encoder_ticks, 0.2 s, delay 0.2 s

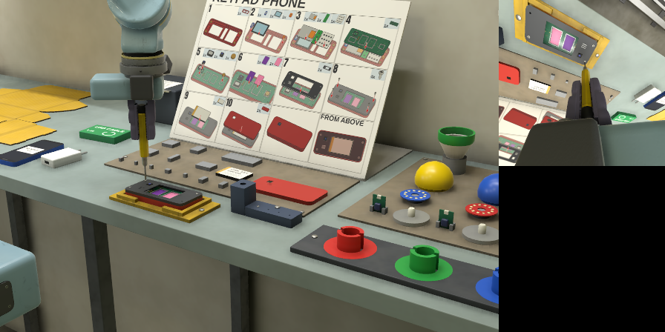R joints -27 28 -47 127 23 45 86, 436 -66 97, -2 1 -100, -61 79 2, 12. Torso joints 525. Base. Camera -332 -830 421, 76 56 -34, 59 -81 -2
1739,2372,1515,3496,2304,2559,3028,12,525,0,0,2048

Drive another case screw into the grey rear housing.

1689,2382,1447,3498,2330,2585,3180,0,525,0,0,2048
